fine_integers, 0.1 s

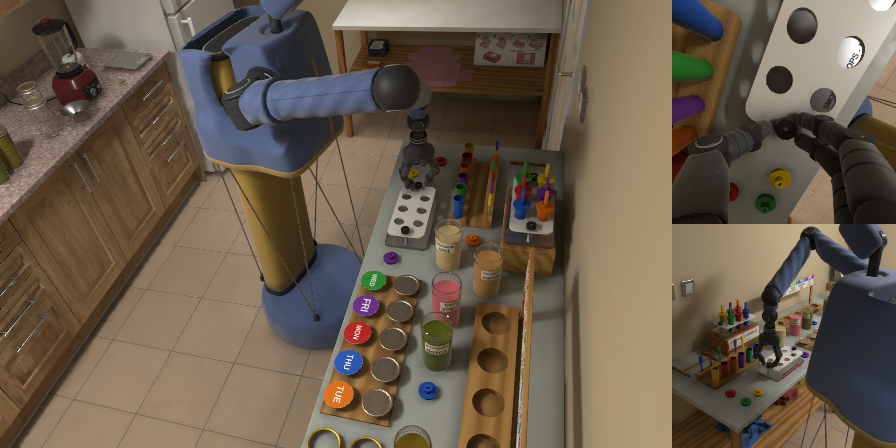R 508 80 87, 0 -1 -100, -82 -57 0, 30, tips 0 -27 177, 15 25 178, -15 25 178. Base. Camera 1188 -1379 1397, -44 59 -68, 86 50 -11
50807,8009,8673,27761,-14575,24,2954,0,-2675,17672,1517,2532,17838,-1517,2527,17798,0,0,0

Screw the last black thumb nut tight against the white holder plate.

50730,7986,8686,30205,-8361,-33,2963,0,-2646,17666,1517,2512,17830,-1517,2477,17792,0,3,0
